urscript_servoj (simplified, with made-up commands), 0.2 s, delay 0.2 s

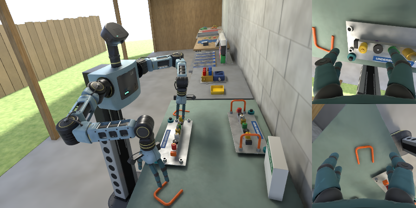R joints 53 73 -51 97 -99 94 44, 459 -416 1020, 0 1 -100, -91 42 0, 112, tips 18 -65 131, 19 65 131, -19 65 131, -19 -65 131. L joints 92 48 -105 118 -89 85 -4, 372 168 983, -14 9 -99, 28 -95 -12, 111, tips 18 64 131, 19 -63 131, -19 -64 131, -19 64 131. Torso joints 780. Base. Camera 797 -918 1607, -44 79 -43, 89 43 -12
right: servoj([0.9252, 1.2817, -0.8887, 1.6898, -1.7314, 1.6384, 0.7743])
right: rq_move(0)
right: set_thumb([0.018, -0.065, 0.131])
right: set_index([0.019, 0.065, 0.131])
right: set_middle([-0.019, 0.065, 0.131])
right: set_ring([-0.019, -0.065, 0.131])
left: servoj([1.6107, 0.8299, -1.8318, 2.0579, -1.5534, 1.4835, -0.0637])
left: rq_move(1)
left: set_thumb([0.018, 0.064, 0.131])
left: set_index([0.019, -0.063, 0.131])
left: set_middle([-0.019, -0.064, 0.131])
left: set_ring([-0.019, 0.064, 0.131])
set_torso([0.780])
set_base([0.000, 0.000, 0.0000])

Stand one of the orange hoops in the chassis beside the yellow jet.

right: servoj([0.9196, 1.2814, -0.8921, 1.6891, -1.7345, 1.6298, 0.7744])
right: set_thumb([0.019, -0.064, 0.131])
right: set_index([0.019, 0.064, 0.131])
left: servoj([1.5778, 1.1101, -1.8855, 2.1275, -1.6861, 1.4134, 0.6180])
left: rq_move(0)
left: set_thumb([0.018, 0.065, 0.131])
left: set_index([0.019, -0.065, 0.131])
left: set_middle([-0.019, -0.065, 0.131])
left: set_ring([-0.019, 0.065, 0.131])
set_torso([0.783])
set_base([0.000, 0.000, -0.0001])
